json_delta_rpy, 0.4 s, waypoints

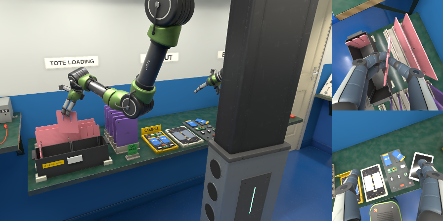R 556 -242 1118, 65 -4 -76, -13 -99 -5, 126, tips 0 -75 146, 12 74 147, -12 74 147. L 561 570 1069, 10 45 -89, 93 -36 -8, 0, tips 0 8 145, 12 -8 146, -12 -7 146. Base. Camera -648 524 1542, 86 -35 -37, -37 -93 3

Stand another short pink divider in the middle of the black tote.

{"right": {"position": {"x": -0.1, "y": 0.2, "z": 0.1}}, "left": {"position": {"x": -49.4, "y": -5.4, "z": 3.9}, "rotation": {"roll": 0.1, "pitch": 0.1, "yaw": -28.9}, "thumb": {"thumb_x": 0.0, "thumb_y": -11.5, "thumb_z": -5.6}, "index": {"index_x": 0.0, "index_y": 8.7, "index_z": -3.3}, "middle": {"middle_x": 0.0, "middle_y": 9.4, "middle_z": -4.5}}, "base": {"forward": 0.0, "left": 0.1, "turn_left": 0.0}}
